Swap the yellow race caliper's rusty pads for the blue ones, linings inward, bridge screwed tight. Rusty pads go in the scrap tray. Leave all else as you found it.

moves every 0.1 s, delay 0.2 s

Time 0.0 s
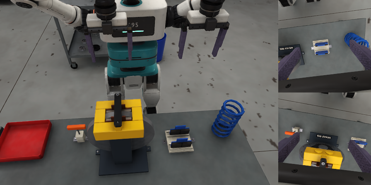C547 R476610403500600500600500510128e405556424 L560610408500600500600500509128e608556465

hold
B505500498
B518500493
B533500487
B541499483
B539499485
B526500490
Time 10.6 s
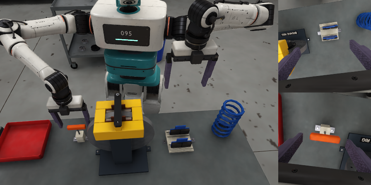C547 R429684373500600500600500507108e375593419 L544620377500600500600500507128e607573414

R500514500
R500510500
R500505500
hold
hold
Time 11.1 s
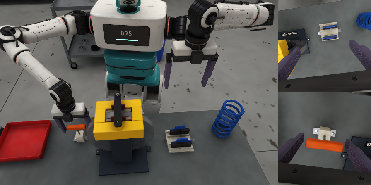C547 R429693373500600500600500507108e376597417 L544620377500600500600500507128e607573414

hold
R500500500500500500460
R500500500500500500460
R500500500500500500460
R500500500500500500460
R500500500500500500460
R500500500500500500490
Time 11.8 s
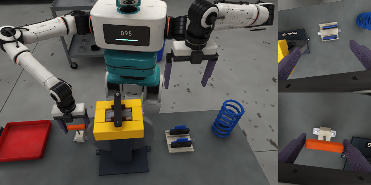C547 R430693373500600500600500507083e376597417 L544620377500600500600500507128e607573414

R500500500500500500490
R500500500500500500490
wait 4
R500493500
R500484500e499490503
R500470500500503500500e499483505
R500459500501509500500
R500453500501523500500
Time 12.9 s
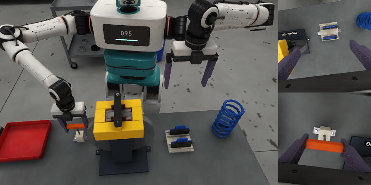C547 R430688373500600500600500507083e375593419 L544620377500600500600500507128e607573414

R500452500500536500500
R500452500500542500500e501476509
R500453500500543500500e503474509
R500454500500544500500
R500454500500544499500
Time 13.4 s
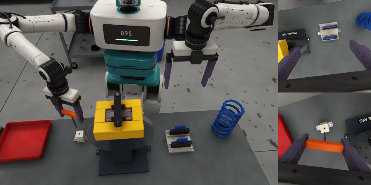C547 R430662373500600500587500451083e375580424 L544620377500600500600500507128e607573414

R500453500501544499500
R501453500501544500500e509475507
R502455500500543501500e512473507
R503457500500543500500e513475507
R506460500500544500500e514477506
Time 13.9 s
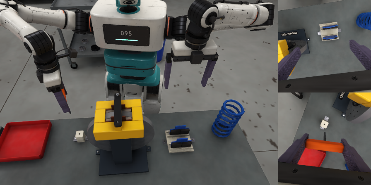C547 R430635373500600500520500402083e379567429 L544620377500600500600500507128e607572413

R509463499500544500500e517477504
R514467499500544500500e520478503
R518471499500544500500e522478502
R522475499500544500500e525479501
R525478499500543500500e527480501
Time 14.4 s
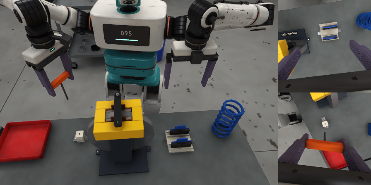C547 R435615373500600500440500420083e389555431 L544620377500600500600500507128e607573414

R529483500500543500500e529481501
R533486499500544500500e532482500
R537490499499544500500e535484499
R540493499499544500500
R543496499500544500500e535493493
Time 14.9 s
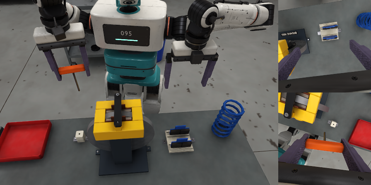C547 R451604373500600500400500492083e407544431 L544620377500600500600500507128e607573414

R545499498500544499500
R544501498500542499500e536497493
R541500499500538500500e532501492
R530500500500528500500
R518500500500517499500
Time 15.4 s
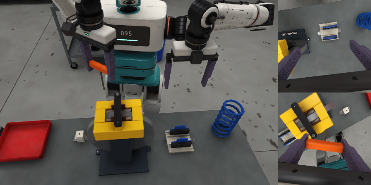C547 R475603372499600500426499568083e427542427 L544620377500600500600500507128e607572413

R508500499500508499500
R502500500
hold
hold
R499506500
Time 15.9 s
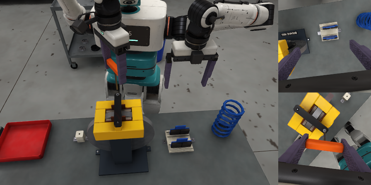C547 R482603372500600501444499583083e431542426 L544620377500600500600500507128e607573414

R499513500499500500500
R499515500
R500513500
R500510500
R500507500
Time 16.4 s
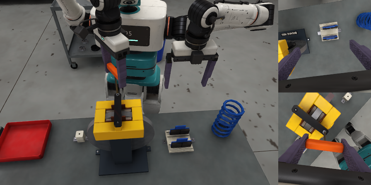C547 R482609372500600500444500583083e430542426 L544620377500600500600500507128e607573414

R500505500
R500502500
hold
hold
R500502500500489500500
R500501500500477500500
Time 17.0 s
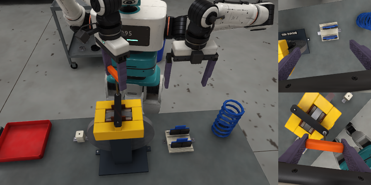C547 R482611372500600500444500583083e429543426 L544620377500600500600500507128e607573414

R500501500501464500500
R500501500501454500500
R499501500500450500500e491509490
R499501500500449500500
R499501500500449500500
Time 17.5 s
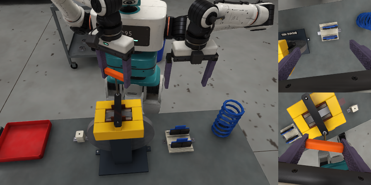C547 R482611372500600500407500536083e425547421 L544620377500600500600500507128e607573414

R499501500500450500500
R499501500500450500500
R500501500500449500500e496510491
R500501500500449500500
R500501500500450500500
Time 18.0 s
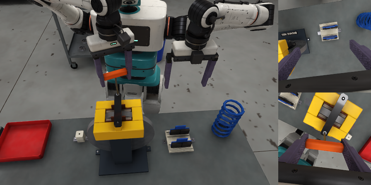C547 R482611372500600500418500443083e421553415 L544620377500600500600500507128e607573414

R500501499501450500500
R500501499501449500500
R500501500500449500500e497509493
R500501500500450500500
R500501500500450500500
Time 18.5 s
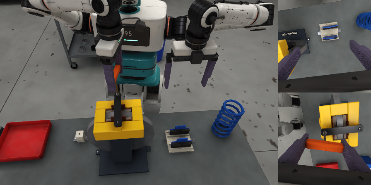C547 R482610372500600500502500400083e420559410 L544620377500600500600500507128e607573414

R500501500500450500500
R500501500500450500500
R500501500500449500500e500503498
R500501500500449500500e500498501
R500501500500450501500
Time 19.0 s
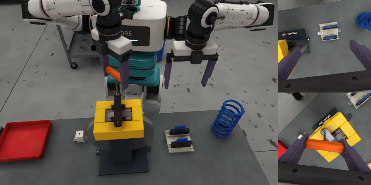C547 R482610372500600500583500445083e419564407 L544620377500600500600500507128e607573414

R500501500500450501500e501500500
R500501500500451500500
R500501500500460500500
R500500500500473500500
R500499500501490500500
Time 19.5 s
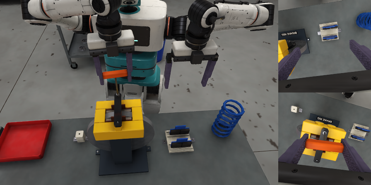C547 R482610372500600499594500535083e419565406 L544620377500600500600500507128e607573414

R500497500500504500500e502495502
R500495500500506501500
R500494500500504500500
R500496500500512500500
R500499500500523500500
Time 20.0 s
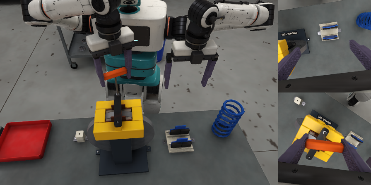C547 R482609372500600500590500544083e420564406 L544620377500600500600500507128e607573414

R500500500500536500500
R500500500500547500500e500489508
R500499500500551500500
R500499500500552500500
R500500500500552499500
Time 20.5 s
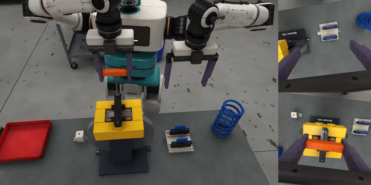C547 R482608372500600500598500482083e420560409 L544620377500600500600500507128e607573414

R500500500500552499500e501489509
R500500500500552500500
R500499500500552500500
R500500500500552500500
R500500501500552500500e505487511
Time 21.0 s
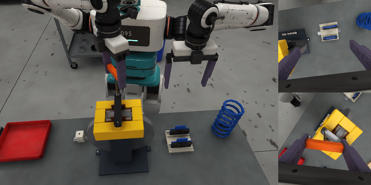C547 R482608372500600500537500407083e421554414 L544620377500600500600500507128e607573414

R500500501500552500500
R500500500500552500500
R500500500500552500500
R500499500500552500500
R500500500500552500500
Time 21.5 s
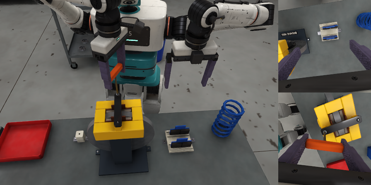C547 R482609372500600501442501419083e424548419 L544620377500600500600500507128e607573414

R501500500499552500500
R500500501500552500500
R500499500500552500500e512490513
R500499500500552500500e511492510
R501500500500552500500e506496505
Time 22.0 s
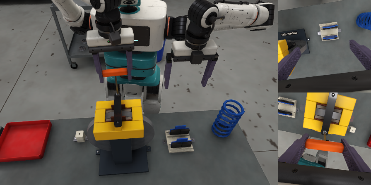C547 R482608372500600500400500506083e429543425 L544620377500600500600500507128e607573414

R500500500500552500500e501499500
R500500500500552500500e500500499
R500500500500552500500e500500500
R500500500500550500500e500501499
R500500500500541500500
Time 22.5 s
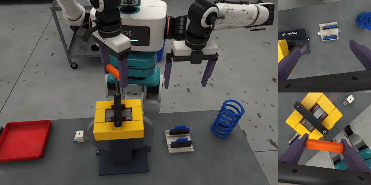C547 R482608372500600500452500588083e430542427 L544620377500600500600500507128e607573414

R500500500500529500500
R500502500500516500500
R500504500
R500505500
R499504500
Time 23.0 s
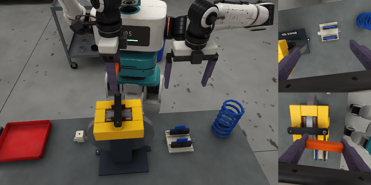C547 R482609372500600500507500600083e431541428 L544620377500600500600500507128e607573414

R500503500
R500501500
hold
hold
R500501500500489500500
R500501500500476500500
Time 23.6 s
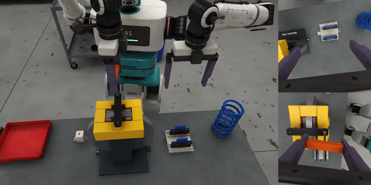C547 R482610372500600500506500600083e431542428 L544620377500600500600500507128e607573414

R500501500501462500500
R500501500501452500500
R499501500500447500500
R499501500500446500500
R499501500500447500500
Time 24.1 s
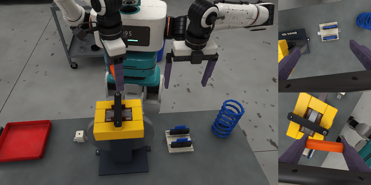C547 R482610372500600500445500584083e426546422 L544620377500600500600500507128e607573414

R499501500500447500500
R499501500500446500500e493511490
R500501500501446500500
R500501500500447500500
R499501500500447500500
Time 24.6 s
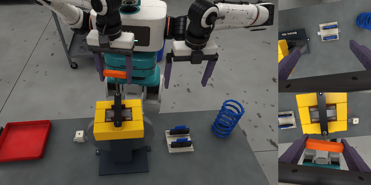C547 R482610372500600500400500496083e422552416 L544620377500600500600500507128e607573414

R499501500500447500500
R499501500500447500500e497510491
R500501499501446500500
R500501499500446500500
R500501500500447500500
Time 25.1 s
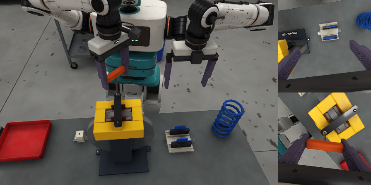C547 R482610372500600500451500413083e420559410 L544620377500600500600500507128e607573414

R500501500500447500500e499509494
R500501500500447500500
R500501500500447500500e500502498
R500501500500447500500
R500501500500447500500e500501499
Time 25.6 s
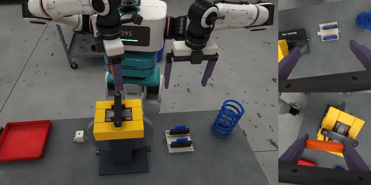C547 R482610372500600500549500413083e419563407 L544620377500600500600500507128e607573414

R500501500500447500500e501499500
R500501500500447500500e501498501
R500501500500447501500e501500500
R500501500500449501500
R500501500500458500500
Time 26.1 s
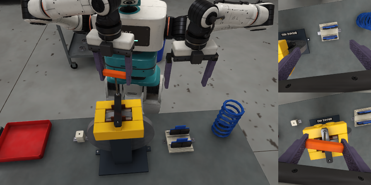C547 R482610372500600500600500496083e419563407 L544620377500600500600500507128e607573414

R500500500500471500500
R500499500500489500500
R500497500500503500500
R500495500500506500500
R500494500500504500500e502492504
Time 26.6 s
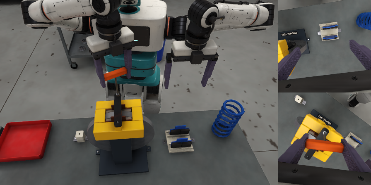C547 R482610372500600500588500547083e419566406 L544620377500600500600500507128e607573414

R500496500500512500500e502486509
R500499500500523500500e501486510
R500500500500536500500
R500499500500547500500
R500500500500551500500e502489508
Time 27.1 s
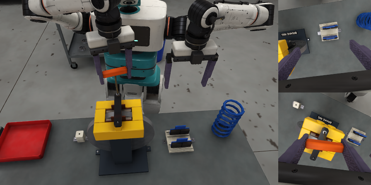C547 R482608372500600500598500520083e420560409 L544620377500600500600500507128e607573414

R500500500500552500500
R500500500500552499500
R500500500500552499500e502488510
R500499500500552500500
R500499501500552500500
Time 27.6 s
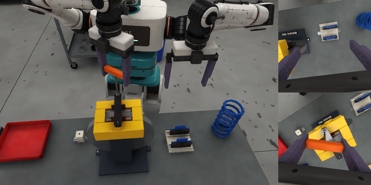C547 R482608372500600500571500429083e421554414 L544620377500600500600500507128e607572414

R500500501500552500500
R500500500500552500500e507488512
R500500500500552500500
R500499500499552500500
R500500500500552500500
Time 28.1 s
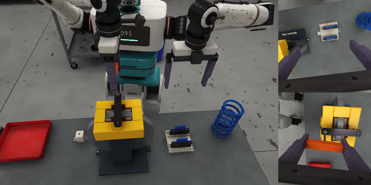C547 R482608372500600500478500402083e425548420 L544620377500600500600500507128e607573414

R500500500500552500500
R500500500500552500500
R500500500500552500500
R500500500500552500500
R500499500499552500500e505496505
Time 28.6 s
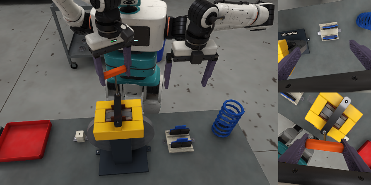C547 R482608372500600500406500467083e429543425 L544620377500600500600500507128e607573414

R500500500500552500500e500499501
R500500500500552500500e499501499
R500500500500552500500e501500500
R500500500500552500500e500500500
R501499500500552500500e499500499
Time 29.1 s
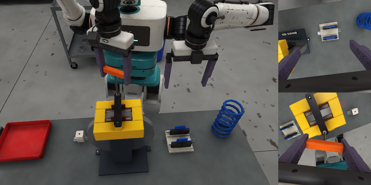C547 R482608372500600500421500562083e430542426 L544620377500600500600500507128e607573414

R500500500500550500500e501500500
R500500500500541500500e500501499
R500500500500530500500
R500502500500516500500
R500504500
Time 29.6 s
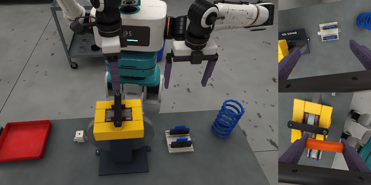C547 R482608372500600500498500600083e430542426 L544620377500600500600500507128e607573414

R500505500
R500505500
hold
hold
R500501500500489500500
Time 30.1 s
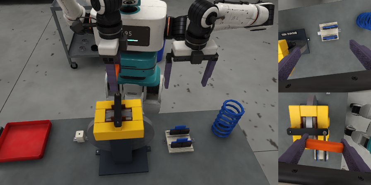C547 R482610372500600500506500600083e430542426 L544620377500600500600500507128e607573414

R500501500500476500500
R500501500501462500500
R499501500501452500500
R499501500500447500500
R499501500500446500500
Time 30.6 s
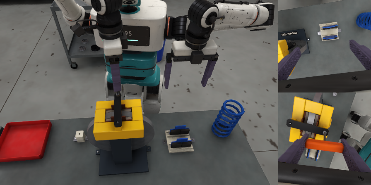C547 R482610372500600500463500593083e427546422 L544620377500600500600500507128e607573414

R499501500500447500500
R499501500500447500500
R499501500500446500500
R500501500501446500500e496511490
R500501500501447500500
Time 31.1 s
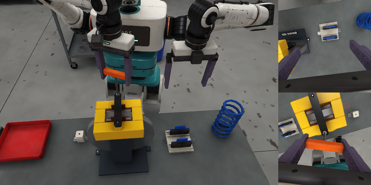C547 R482610372500600500402500517083e421552416 L544620377500600500600500507128e607573414

R500500500500447500500
R499500500500446500500
R499500500500447500500
R499500500500447500500
R500500500500447500500e499509493
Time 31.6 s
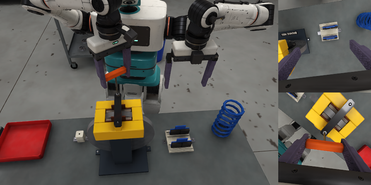C547 R482610372500600500434500424083e419559410 L544620377500600500600500507128e607573414

R500500499500447500500
R500500500500447501500
R500500500500447500500e501502498
R500500500500447500500
R500500500500447500500e500500500
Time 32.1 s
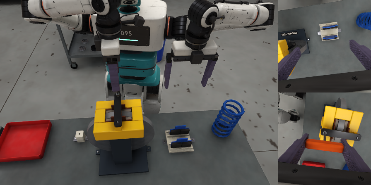C547 R482610372500600500530500405083e419563407 L544620377500600500600500507128e607572414

R500500500500447500500e501498501
R500500500500447501500e501501499
R500500500500447501500e501500500
R500500500500447500500e500500500
R500500500500449500500e500499501
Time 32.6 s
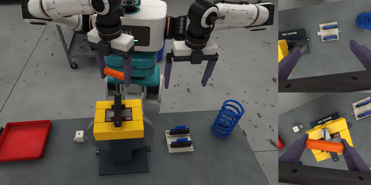C547 R482610372500600500597500476083e419563407 L544620377500600500600500507128e607572414

R500500500500458500500
R500500500500471501500
R500499500500489501500
R500497500500504500500
R499494500500506500500
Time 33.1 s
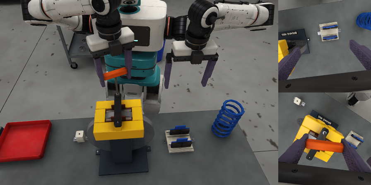C547 R482610372500600500587500549083e419564406 L544620377500600500600500507128e607573414

R499494500500504500500
R500497500500511500500e500494504
R500499500500523500500
R500500500500537500500
R500500500500547499500
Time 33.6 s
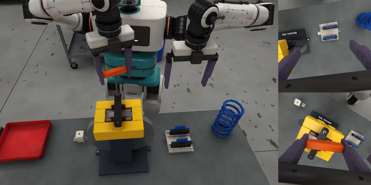C547 R482608372499600500595501532083e420562408 L544620377500600500600500507128e607572414

R500499500500551499500e501489509
R500500500500552500500
R501500500500552500500
R500500500500552500500e503488509
R499500500500552500500
